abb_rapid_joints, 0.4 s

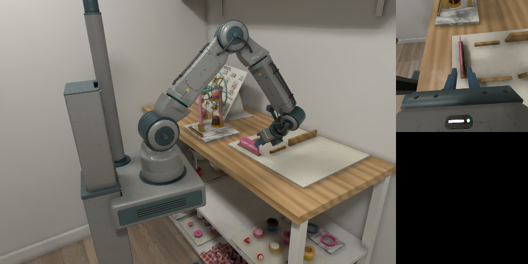R joints -6 40 -21 112 59 70 24, 492 70 930, -14 69 -71, 98 19 0, 24. Torso joints 548. Base. Camera -108 -881 1464, 30 87 -39, 94 -35 -5
MoveAbsJ [-6.3,40.2,-21.0,112.3,58.8,70.1,24.3], vmax, fine, tool0;
g_MoveTo 23.5;
Set_torso [548.3];
Set_base [0.0,0.0,0.0];

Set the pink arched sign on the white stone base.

MoveAbsJ [-6.8,43.0,-19.0,113.3,61.8,66.7,21.9], vmax, fine, tool0;
Set_base [-0.1,0.0,0.0];
